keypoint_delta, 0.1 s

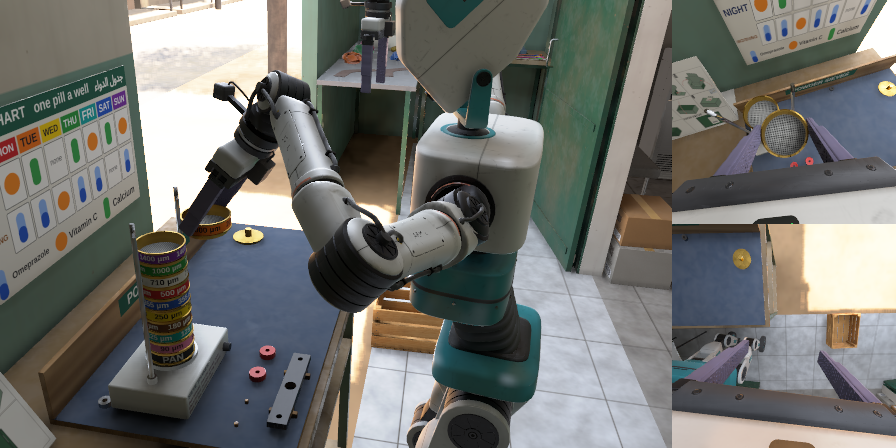R 109 317 1545, 0 100 0, 33 0 94, 128. L -206 404 870, -53 82 20, 34 -1 94, 82. Base. Camera 1596, 1 43 90, 100 -3 0

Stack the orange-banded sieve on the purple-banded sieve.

R500500500499500500500500500 L485501483482499480505498494 B500500500
